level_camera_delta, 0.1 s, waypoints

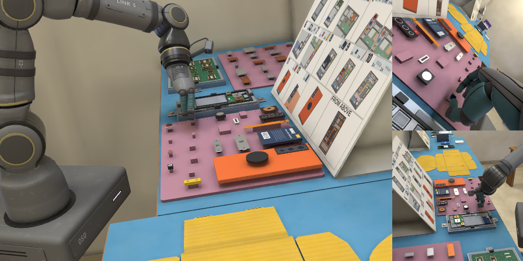R -58 331 844, 0 100 -2, 6 -2 -100, 7, tips 14 25 91, 15 54 91, 5 37 62. Base. Camera 352, -6 39 92, 99 14 0

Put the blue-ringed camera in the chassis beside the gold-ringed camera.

R500507500500501500501t500499500i501499501m500500500 B500501500
